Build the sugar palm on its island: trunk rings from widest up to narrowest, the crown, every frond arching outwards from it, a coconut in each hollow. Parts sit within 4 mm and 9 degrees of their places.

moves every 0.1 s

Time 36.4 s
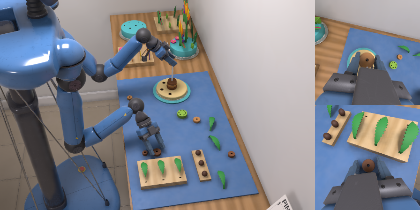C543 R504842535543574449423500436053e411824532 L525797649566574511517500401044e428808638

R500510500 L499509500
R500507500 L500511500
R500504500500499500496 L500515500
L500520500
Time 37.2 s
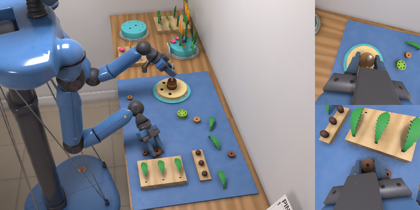C543 R505844535544574449424500435040e410824532 L525816648566574511517500401044e418813638

R500499500500500500496 L500523500
L499518500
L499513500
R499500500 L499510500
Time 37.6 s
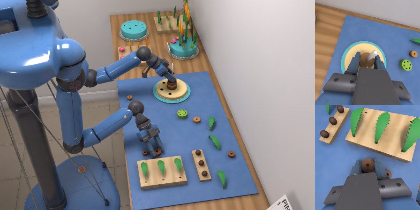C543 R505844535544574449424500435040e410824532 L525823648566574511517500401044e415815637

L500507500
L500504500501500500510
hold
hold
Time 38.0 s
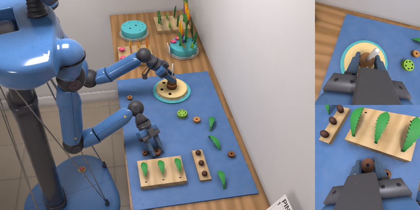C543 R504844535544574449424500435040e410824532 L525825648566574512517500401048e414816637

hold
hold
hold
R500494501 L496495499
R501488503501499501500 L491490499
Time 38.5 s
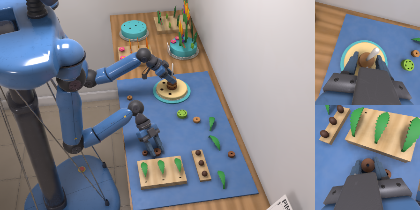C543 R504844535544574449424500435040e410824532 L525825648566574512517500401054e414816637

R505483512502494503500 L485486497
R509478524502489504500 L479485496501502499500
R514473538503483506500 L469495494503504497500
R518471548504477507500 L461507493504506495500
